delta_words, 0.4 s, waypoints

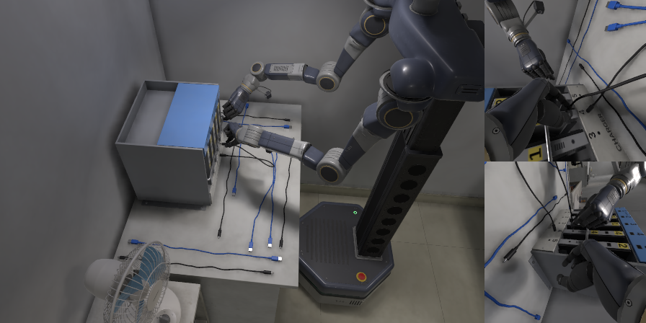R -92 1109 1186, -72 69 2, -8 -5 -100, 9, tips 15 30 124, 15 64 125, 7 44 74, -10 40 66, -22 39 59. L -78 1110 1024, -62 78 8, -11 1 -99, 0, tips 15 -36 124, 16 -58 126, 7 -44 66, -10 -42 58, -21 -41 53. Base. Camera 1234, -1 77 64, 100 2 0

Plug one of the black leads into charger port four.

R right 0 open 1t500500500i499500500m500500500r500500500l500500500 L away 2 tipright 1t501492498i501506498m500500500r500500500l500500500 B500500500
